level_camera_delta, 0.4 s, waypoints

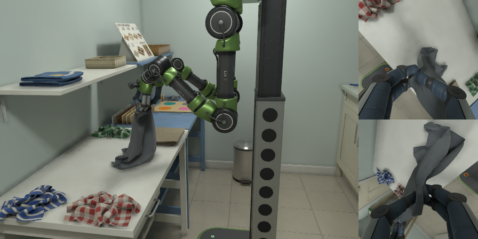R -164 336 1502, -37 87 -34, 77 48 41, 0, tips 0 -5 141, 12 12 146, -12 11 145. L -192 342 1364, -29 96 5, -59 -22 78, 0, tips 0 5 141, 12 -9 145, -12 -5 144. Base. Camera 1451, -1 28 96, 100 3 0

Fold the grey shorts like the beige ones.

R539545492498496493500t500517491i500483492m500484493 L539545493499500492500t500485492i500517492m500512494 B500500500
